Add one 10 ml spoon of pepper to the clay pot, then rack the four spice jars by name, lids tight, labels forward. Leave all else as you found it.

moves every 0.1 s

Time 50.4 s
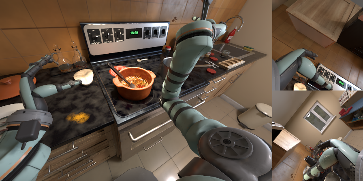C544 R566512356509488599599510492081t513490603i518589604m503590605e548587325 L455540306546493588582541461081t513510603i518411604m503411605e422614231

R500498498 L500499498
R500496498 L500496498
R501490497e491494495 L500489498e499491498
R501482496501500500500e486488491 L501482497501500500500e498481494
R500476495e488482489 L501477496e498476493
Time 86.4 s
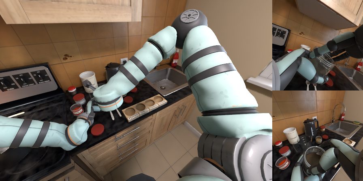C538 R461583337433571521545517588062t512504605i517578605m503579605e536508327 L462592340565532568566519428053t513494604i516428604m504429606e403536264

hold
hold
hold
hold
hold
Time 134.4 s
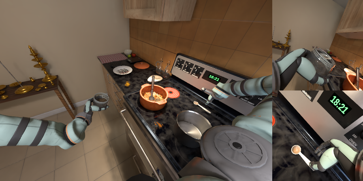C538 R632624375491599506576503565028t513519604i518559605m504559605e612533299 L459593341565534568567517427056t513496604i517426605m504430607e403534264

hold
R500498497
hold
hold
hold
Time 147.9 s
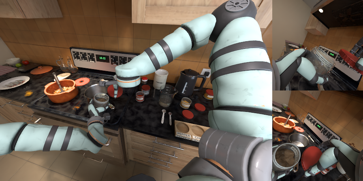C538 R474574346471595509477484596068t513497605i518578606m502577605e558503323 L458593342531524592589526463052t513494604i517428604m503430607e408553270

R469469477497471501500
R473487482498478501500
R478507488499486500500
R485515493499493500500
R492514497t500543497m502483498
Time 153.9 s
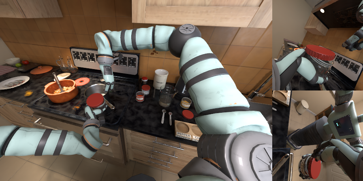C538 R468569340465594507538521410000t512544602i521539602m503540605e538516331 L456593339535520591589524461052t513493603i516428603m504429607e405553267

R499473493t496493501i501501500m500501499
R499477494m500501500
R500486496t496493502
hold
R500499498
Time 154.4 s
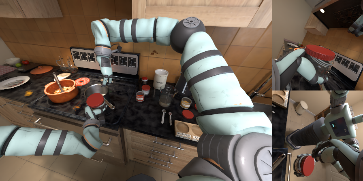C538 R468561338465594507539521410000t512544602i521539601m503540604e538512329 L456593339535520591589524461052t513493603i516428603m504429607e405553267

hold
R500499498501499500500t496492502
R501498495503493499500t495481504i503509503m499513503
R501496491505487497500t494461504i503527505m498533504
R501495487509479497500t496453502i503545502m499542503
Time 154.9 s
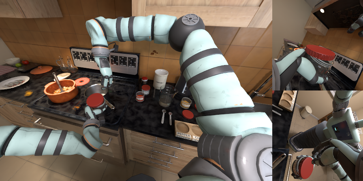C538 R468561336467594507552525418025t508521606i525556606m501561608e536511328 L456593339535520591589524461052t513493603i516428603m504429607e405553267

R501494484512473497500t500461497i501539498m501535498
R501494484512470497500t502477496i496525497m502521497
R501494485510469498500t502489498
R501495486509469500500t502496498i496503500m501504499
R500496488508469500500t502498499i497501500
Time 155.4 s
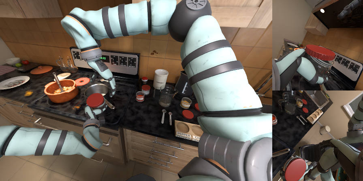C538 R468559329465593506587535466081t510491603i521589603m503589605e533503322 L456593339535520591589524461052t513493603i516428603m504429607e405553268

R499496490507469500500
R498496491505468500500t501499501
R497496492504468500500e498490490
R497497494504468499500i499500501
R496497495503468497500
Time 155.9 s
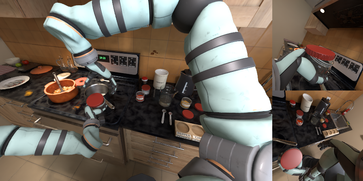C538 R467557325466594493590535527081t512489603i519590604m504590605e532497317 L456593339535520591589524461052t513493603i516428603m504429607e405553267

R494497496503468496500t501500500i499499501
R493498498503469496500
R492499499504469495500i499499500
R492500500505469493500
R491499501505469492500
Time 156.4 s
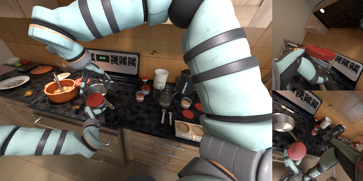C538 R463558324485598484561522576081t512489603i518588604m504590605e528494313 L456593339535520591589524461052t513493603i516428603m504429607e405553267

R491499501506470492500
R490500501508470492500
R490501501509470493500
R491501502510470494500
R492502502511470495500
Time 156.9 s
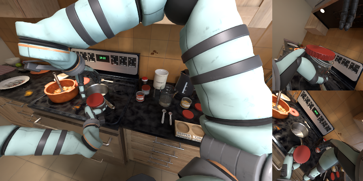C538 R458559326505600498509501600081t512489603i518589604m504590605e525492309 L456593339535520591589524461052t513493603i516428603m504429607e406553268

R492502501511470496500
R492504502511470497500
R493507503511472499500
R495512503509478500500
R497516503506485500500
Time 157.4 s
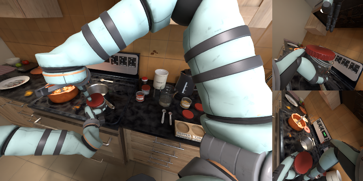C538 R453564329505598520461483590081t512489603i518589604m504590605e528493311 L456593339535520591589524461052t513493603i516428603m504429607e405553268

R499514503
R501510502
R501505500500500500500
hold
hold
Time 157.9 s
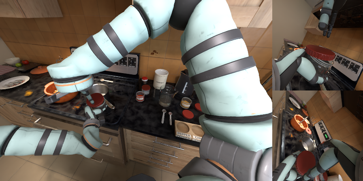C538 R453568330504597522457482589081t512489603i518589604m504590605e527495313 L456593339535520591589524461052t513493603i516428603m504429607e405553267

hold
hold
hold
hold
hold
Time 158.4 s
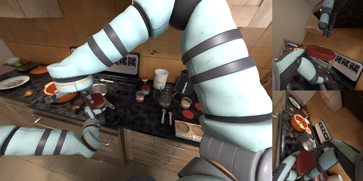C538 R453568330504597522457482589081t512489603i518589604m504590605e527495313 L456593339535520591589524461052t513493603i516428603m504429607e405553267

hold
hold
hold
hold
hold
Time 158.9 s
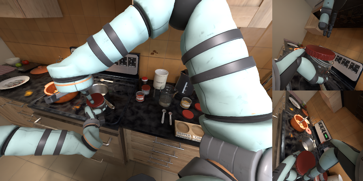C538 R453568330504597522457482589081t512489603i518589604m504590605e527495313 L456593339535520591589524461052t513493603i516428603m504429607e405553268

hold
hold
hold
hold
hold
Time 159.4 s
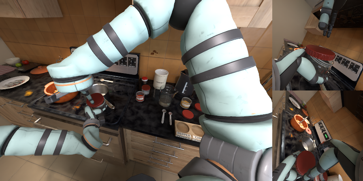C538 R453568330504597522457482589081t512489603i518589604m504590605e527495313 L456593339535520591589524461052t513493603i516428603m504429607e405553267

hold
hold
hold
hold
hold
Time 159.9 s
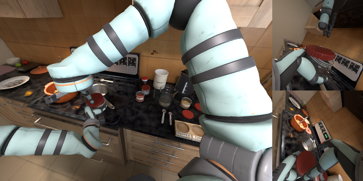C538 R453568330504597522457482589081t512489603i518589604m504590605e527495313 L456593339535520591589524461052t513493603i516428603m504429607e405553267

hold
hold
hold
hold
hold
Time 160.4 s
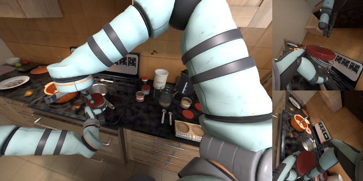C538 R453568330504597522457482589081t512489603i518589604m504590605e527495313 L456593339535520591589524461052t513493603i516428603m504429607e405553267

hold
hold
hold
hold
hold
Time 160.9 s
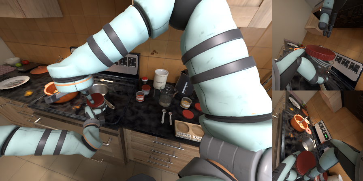C538 R453568330504597522457482589081t512489603i518589604m504590605e527495313 L456593339535520591589524461052t513493603i516428603m504429607e405553267

hold
hold
hold
hold
hold
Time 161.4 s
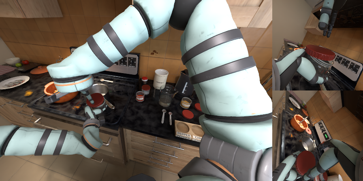C538 R453568330504597522457482589081t512489603i518589604m504590605e527495313 L456593339535520591589524461052t513493603i516428603m504429607e405553267

hold
hold
hold
hold
hold
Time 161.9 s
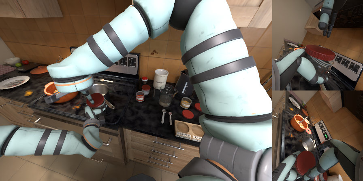C538 R453568330504597522457482589081t512489603i518589604m504590605e527495313 L456593339535520591589524461052t513493603i516428603m504429607e405553267

hold
hold
hold
hold
hold
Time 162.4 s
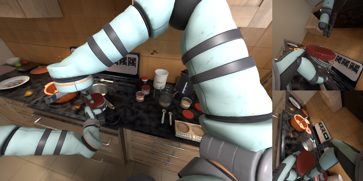C538 R453568330504597522457482589081t512489603i518589604m504590605e527495313 L456593339535520591589524461052t513493603i516428603m504429607e405553267

hold
hold
hold
hold
hold
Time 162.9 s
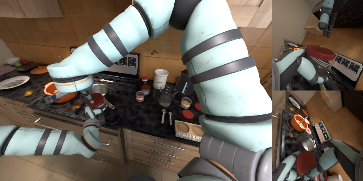C538 R453568330504597522457482589081t512489603i518589604m504590605e527495313 L456593339535520591589524461052t513493603i516428603m504429607e405553267

hold
hold
hold
hold
hold
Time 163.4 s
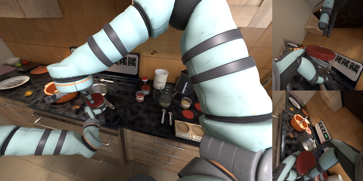C538 R453568330504597522457482589081t512489603i518589604m504590605e527495313 L456593339535520591589524461052t513493603i516428603m504429607e405553267

hold
hold
hold
hold
hold
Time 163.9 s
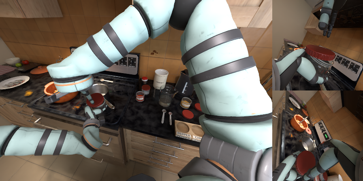C538 R453568330504597522457482589081t512489603i518589604m504590605e527495313 L456593339535520591589524461052t513493603i516428603m504429607e405553267

hold
hold
R501505501
R501513503
R501517503500500499500
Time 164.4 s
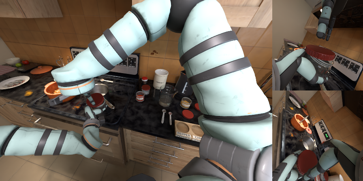C538 R454572331505597522458482589081t512489603i518589604m504590605e526496314 L456593339535520591589524461052t513493603i516428603m504429607e405553268

R501517503
R502515503
R502512502
R501508501
R501505500
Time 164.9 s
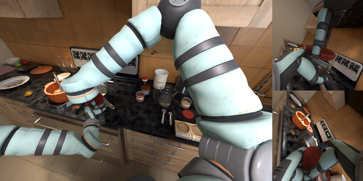C538 R454579333505597522457483589081t512489603i518589604m504590605e524500317 L456593339535520591589524461052t513493603i516428603m504429607e405553267

R501502499
R501500499
hold
hold
hold
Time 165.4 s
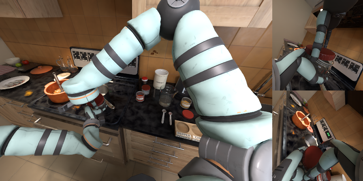C538 R454580333505597522457482589081t512489603i518589604m504590605e523501317 L456593339535520591589524461052t513493603i516428603m504429607e405553267

hold
hold
hold
hold
hold
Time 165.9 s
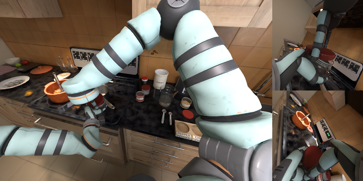C538 R454580333505597522457482589081t512489603i518589604m504590605e523501317 L456593339535520591589524461052t513493603i516428603m504429607e405553267

hold
hold
hold
hold
Rt500506501i500496501m500498500
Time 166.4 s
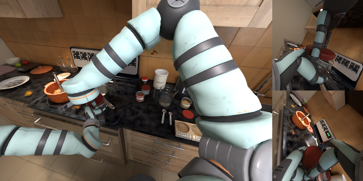C538 R454580333505597522457482589081t512490603i518589604m504590605e523501317 L456593339535520591589524461052t513493603i516428603m504429607e405553267

Rt500510501i500491501m500495500
Rt500509501m500495500
Rt500507500i500494500m500495500
Rt500501500i500499500m500495500
Rm500495500
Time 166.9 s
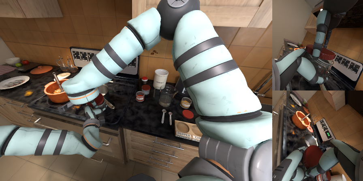C538 R454580333505597522457483589073t513497604i518583604m504582605e523501317 L456593339535520591589524461052t513493603i516428603m504429607e405553267

Ri500499501m500495500
Rt500515501i500489501m500497500
Rt501533498i500478501m500492500
Rt503547492i499469498m500486499
Rt503547491i499469498m500485499
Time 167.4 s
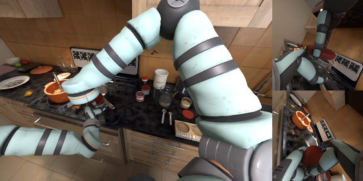C538 R454580333505597522457483589068t512500604i518580605m503581605e523501317 L456593339535520591589524461052t513493603i516428603m504429607e405553267

hold
Rt504546490i499468497
Rm501484499
Ri498468497
hold
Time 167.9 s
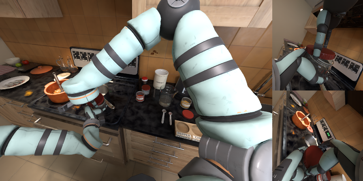C538 R454580333505597522457483589068t512500604i519581605m504581605e523501317 L456593339535520591589524461052t513493603i516428603m504429607e405553267

R500496498
R500492498
R501490497500494501500
R503490497500486502500
R505492498500480503500
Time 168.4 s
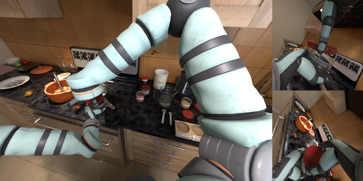C538 R454576332500597522445482582068t513500604i518581605m504581605e529499318 L456593339535520591589524461052t513493603i516428603m504429607e406553268

R506495499499478503500
R506496499499478503500
R505497499499477503500
R504498500499477503500
R504498500498478503500
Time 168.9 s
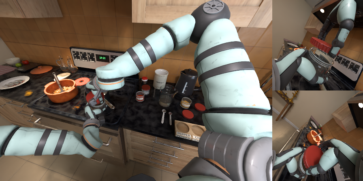C538 R456575332486597517417479551068t513500604i518581605m504581605e546504325 L456593339535520591589524461052t513493603i516428603m504429607e405553267

R504498499498480503500
R504498499498483502500
R502498499499490501500
hold
hold
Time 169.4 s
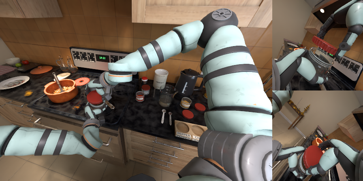C538 R457575332480597512409477534068t513500604i518581605m504581605e554508327 L456593339535520591589524461052t513493603i516428603m504429607e405553267

hold
hold
R501504499500500501500
R502509500501500501500
R500511500501500501500
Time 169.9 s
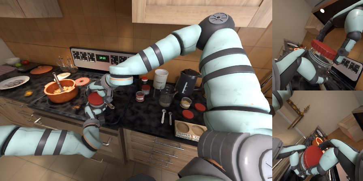C538 R457578333480597513409476534068t513500604i518581605m504581605e555510328 L456593339535520591589524461052t513493603i516428603m504429607e405553267

R498510500
R498507499
R499505499
R499503499
R499503499
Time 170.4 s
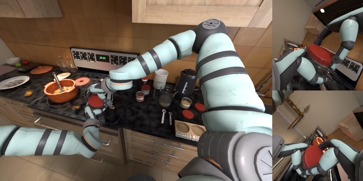C538 R457582333479597513409476534068t513500604i518581605m503581605e554513330 L456593339535520591589524461052t511493603i516428603m504429607e405553267

hold
hold
hold
hold
hold
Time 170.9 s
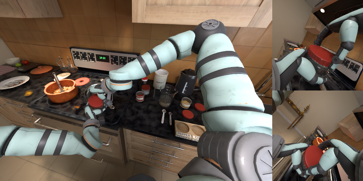C538 R457582333479597513409476534068t513500604i518581605m503581605e553513330 L456593339535520591589524461052t511493603i516428603m504429607e405553267

R500501499498509501500
R500502498496519503500
R499501498495528505500e481503502
R498501498493537506500t505545490i498468497
R498501498492541506500
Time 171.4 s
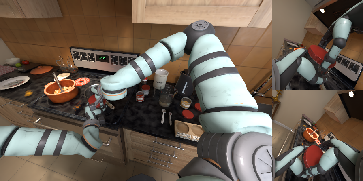C538 R456582333477596514438475574068t512501604i518581605m503581605e546514331 L456593339535520591589524460052t511493603i516428603m504429607e405553267

R498501498493541506500
R498500498493541506500
R499500498493542505500
R499499499493542505500
R499499499493540505500
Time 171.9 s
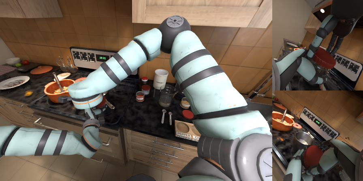C538 R456582333479596517511485598068t512501604i518581605m503581605e527512326 L456593339536519591589524460052t511493603i516428603m504429607e405553267

R500500499494533504500
R500500499496524503500
R501500499499513502500 L501498499
hold
hold
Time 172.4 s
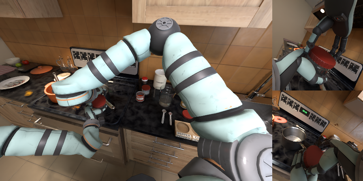C538 R456582333480596517539492592068t513501604i518581605m503581605e520513324 L456593339536519591589524460052t511493603i516428603m505429607e405553267

hold
R501497499
R501495499
R501494499
R501494498
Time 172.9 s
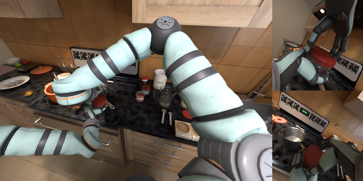C538 R456581333480596517539492592068t513501604i518581605m503581605e520512324 L456592339536519591589524460052t513493603i517428603m505429607e405553267

hold
R501496499501501500500
hold
hold
hold
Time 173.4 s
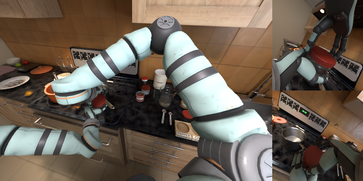C538 R456581333480596517539492592068t513501604i518581605m503581605e520512324 L456592339535520591589524460052t513493603i517428603m505429607e405552267

hold
Rt504544491i498469498
Rt501521499i499485501m501492500
Rt500499500i501500500m500500501
Ri500501500m500501500
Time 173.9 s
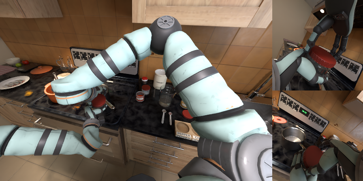C538 R456581334480596517540492591071t513499604i518583605m503582606e520512324 L456592339535520591589524461052t513493603i517428603m505429607e405552267

R501497498t500499500i500501500m500501500
Rt500499500i500501500m500502499
Rt500498500i500502500m500503500
Rt500491499i500507499m500507500
Ri500506499m500505500
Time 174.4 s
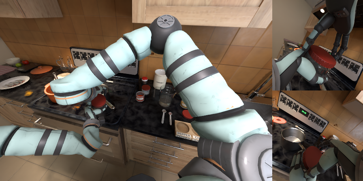C538 R456581333480596518540491591081t513492604i518589604m503588606e520511323 L456593339535520591589524461052t512493603i517428603m504429607e405553267

Ri500502500
Rt500499500
hold
hold
R503497499500488499500
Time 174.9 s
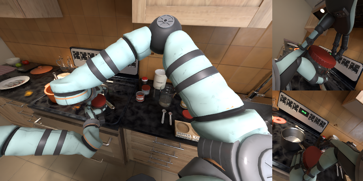C538 R456581333480596517537491592081t513489603i518589604m503590605e520511323 L456593339535520591589524461052t512493603i517428603m504429607e406553267

R505495500501471498500
R506495500504461497500
R505496499507458496500
R502497499509458495500
R500498499510459495500
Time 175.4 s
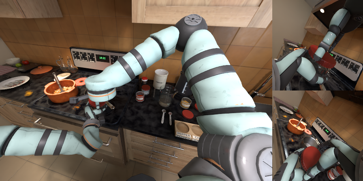C538 R457579333477597512464480591081t513489603i518589604m503590605e538511329 L456593339535520591589524461052t512493603i517428603m504429607e405553267

R499499499510459495500
R499498500509458495500
R500500500509458495500
R500504500509459495500
R499505500507470497500
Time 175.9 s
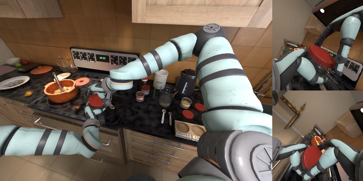C538 R457581333478597512410475535081t513489603i518589604m503590605e555516331 L456593339535520591589524461052t512493603i517428603m504429607e405553267

R497505500503487499500
R497504500
hold
hold
hold
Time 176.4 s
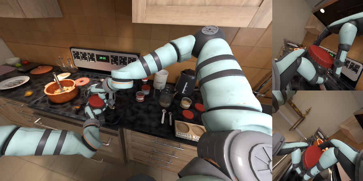C538 R457582334477597512408475529081t513489603i518589604m503590605e556517332 L456593339535520591589524461052t512493603i517428603m504429607e405553267

Rt500502500i500499500m500499500
Rt500506501i500495501m500495500
Ri500494501
Rt500505501i500493501m500495500
Rt500499500i500494500m500495500
